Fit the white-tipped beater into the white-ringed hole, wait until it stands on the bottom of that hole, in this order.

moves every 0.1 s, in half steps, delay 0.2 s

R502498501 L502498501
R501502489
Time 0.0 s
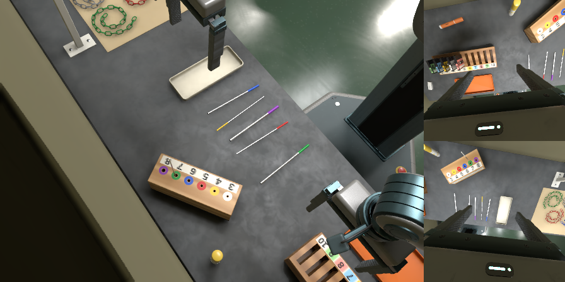C568 R495652367500600500441500581128e514620442 L566676273500600500441500581128e642628242

R498510474499500502500e500488484
R493524446497500505500e501472471
R487534423493500506500e502460458
R482542403491500506500e502470440 L504498499
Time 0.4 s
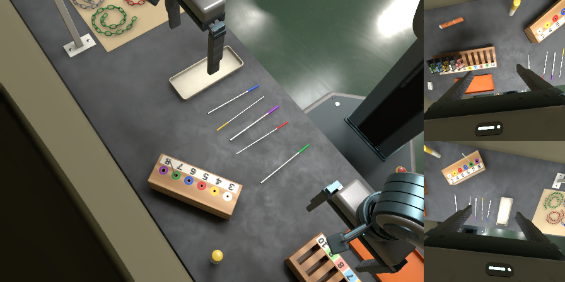C568 R495654364500600500441500581128e514620441 L566676273500600500441500581128e642628242

R480548394492500508500
R478550388490500509500
R478554386490500511500
R478554386488500511500
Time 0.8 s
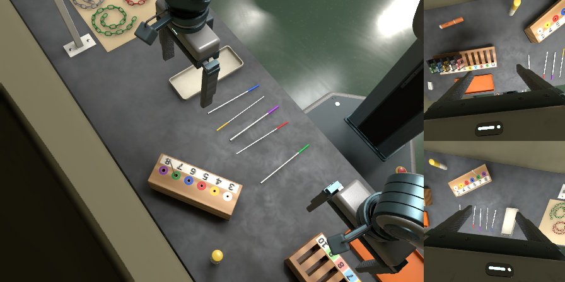C568 R491662348496600496441501581128e514615433 L566676273500600500441500581128e642628242

R478556386487500514500
R478562396488500511500
R479572408
R482582428
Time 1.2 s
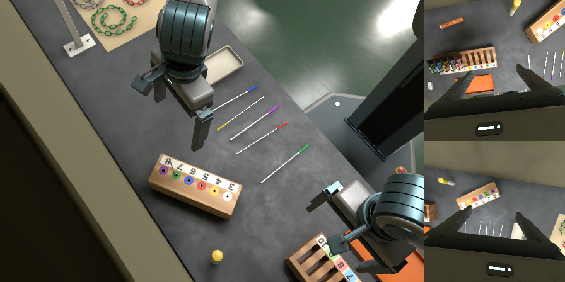C568 R487672328490599490441502581128e515619418 L566676273500600500441500581128e642628242

R485592446497500503500
R487588464
R491576480
R494558491
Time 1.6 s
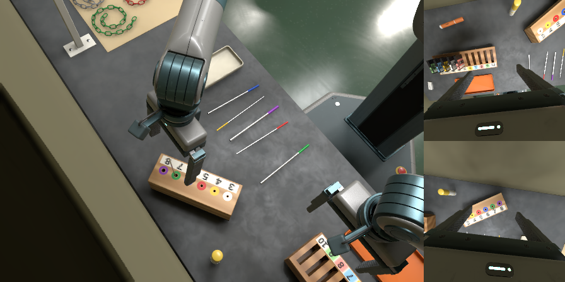C568 R483686315488599488441503581128e517626405 L566676273500600500441500581128e642628242

R499540496
R500522498
hold
hold
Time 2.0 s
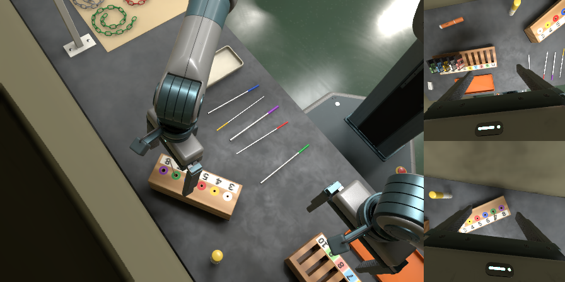C568 R482697313488598487441503581128e518632402 L566676273500600500441500581128e642628242

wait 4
R503496503
hold
hold
hold
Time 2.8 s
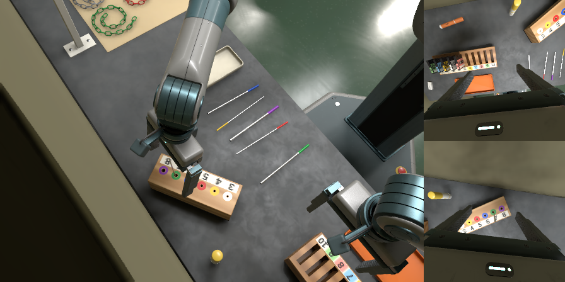C568 R482697313488598487441503581128e518633402 L566676273500600500441500581128e642628242

R502498501500500500460
R502498501500502500460
R502498501500502500460
hold
hold
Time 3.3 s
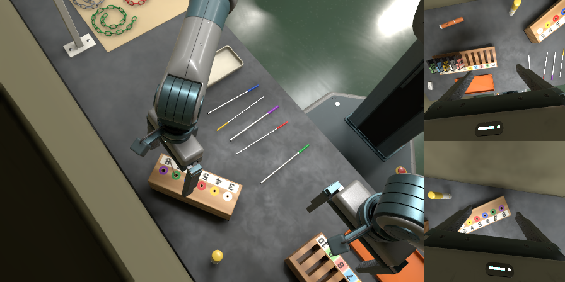C568 R482697313488598487442503581128e518633403 L566676273500600500441500581128e642628242

R502498501500500500460
R502498501500500500460
R502498501500500500460
R502498501500500500460
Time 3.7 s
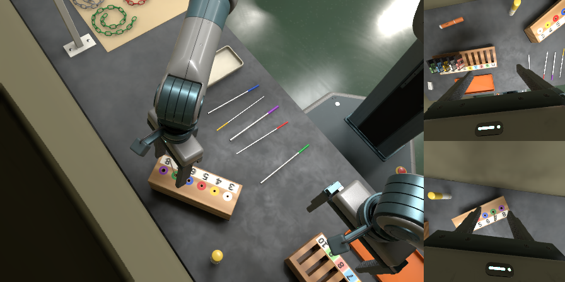C568 R482697313488598487442503581061e518633402 L566676273500600500441500581128e642628242

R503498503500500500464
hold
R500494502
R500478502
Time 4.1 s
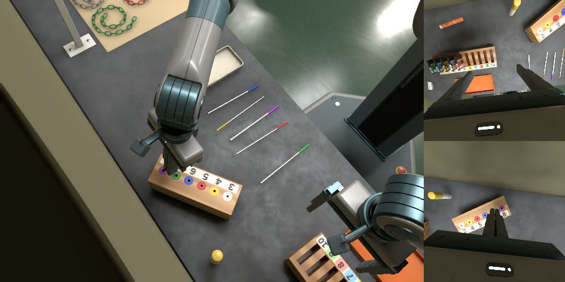C568 R482697313488598487442503581002e518633402 L566676273500600500441500581128e642628242

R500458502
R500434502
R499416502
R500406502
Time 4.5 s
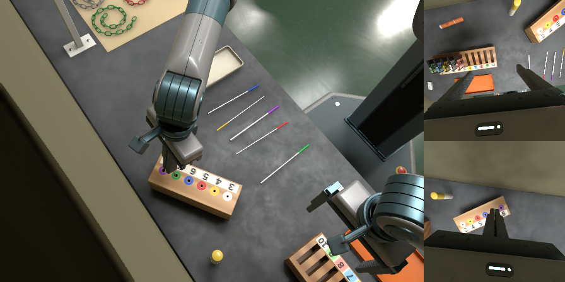C568 R482693313488598488442503581003e518631402 L566676273500600500441500581128e642628242

R506406500
R531420490500500502500
R557436480
R583460469501498504500
